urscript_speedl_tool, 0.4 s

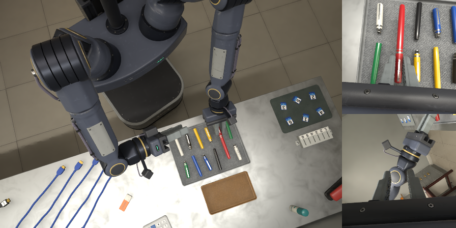R 35 774 109, 87 26 42, -40 87 29, 27. L 190 963 132, 15 84 -52, -95 -1 -30, 12. Base. Camera 1011, 0 98 20, 100 0 0

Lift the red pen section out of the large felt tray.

speedl(in_tool([0.037, 0.004, -0.007, 0.00, 0.00, 0.00]), a=5) # right
rq_move(192) # right
speedl(in_tool([0.032, 0.009, -0.051, -0.45, 0.11, 0.54]), a=5) # left
rq_move(255) # left
set_base([0.000, 0.000, 0.000])
